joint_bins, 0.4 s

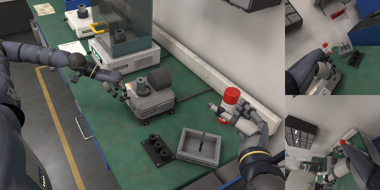R joints 51 36 -6 103 -91 71 -88, 566 -166 445, 0 100 8, 93 4 -38, 96, tips 15 -12 123, 21 106 124, 4 106 125, -13 107 122, -28 104 102. L joints 26 89 -34 126 96 -22 -5, 471 258 181, 25 -34 -91, -76 51 -40, 3, tips 13 -35 124, 16 -61 125, 6 -45 63, -10 -43 56, -22 -42 51. Torso joints 707. Camera 201 -424 834, 36 66 -66, 88 -48 0

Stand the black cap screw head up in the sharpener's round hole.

128 128 128 128 128 128 128 255 128 128 128 128 128 128 128 128 128 128 128 128 128 128 128 134 129 135 123 110 123 205 0 128 128 128 128 128 128 128 128 128 128 128 128 128 128 128 128
